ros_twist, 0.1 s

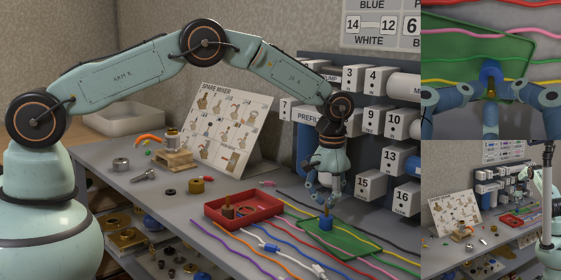R 537 -348 80, 0 0 -100, 58 82 0, 15, tips 0 -17 144, 13 7 143, -13 7 143. Base. Camera -345 -907 547, 63 72 -29, 75 -66 -1

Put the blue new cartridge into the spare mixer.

twist: {linear: {x: 0.001, y: -0.001, z: -0.039}, angular: {x: 0.00, y: 0.00, z: 0.00}}
gripper: {position: 0.003}
thumb: {thumb_x: 0.000, thumb_y: 0.000, thumb_z: 0.000}
index: {index_x: 0.000, index_y: 0.000, index_z: 0.000}
middle: {middle_x: 0.000, middle_y: 0.000, middle_z: 0.000}
cmd_vel: {linear: {x: 0.000, y: 0.000}, angular: {z: 0.00}}
